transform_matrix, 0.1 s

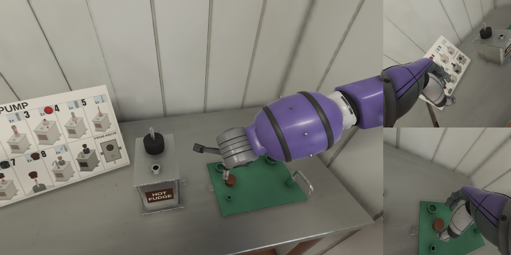R 419 -241 944, 0 0 -100, 78 -63 0, 65, tips 14 6 124, 24 87 125, 7 87 125, -10 40 66. L 402 322 1135, 0 1 -100, -91 41 0, 37, tips 15 -21 125, 24 -73 125, 6 -73 126, -10 -40 66. Base. Head -17 41. Camera 113 -25 1417, 72 -22 -66, -30 -96 0
right matrix: 0.627 0.779 -0.003 0.419 0.779 -0.627 -0.001 -0.241 -0.002 -0.002 -1.000 0.944; gripper: 0.065; thumb: 0.014 0.006 0.124; index: 0.024 0.087 0.125; middle: 0.007 0.087 0.125; ring: -0.010 0.040 0.066
left matrix: -0.411 -0.912 -0.001 0.402 -0.912 0.411 0.006 0.322 -0.005 0.004 -1.000 1.135; gripper: 0.037; thumb: 0.015 -0.021 0.125; index: 0.024 -0.073 0.125; middle: 0.006 -0.073 0.126; ring: -0.010 -0.040 0.066
base: 0.000 0.000 0.000
head: -0.301 0.722

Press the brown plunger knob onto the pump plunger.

right matrix: 0.564 0.826 -0.003 0.413 0.826 -0.564 -0.001 -0.255 -0.002 -0.002 -1.000 0.906; gripper: 0.066
left matrix: -0.410 -0.912 -0.002 0.402 -0.912 0.410 0.007 0.323 -0.005 0.004 -1.000 1.134
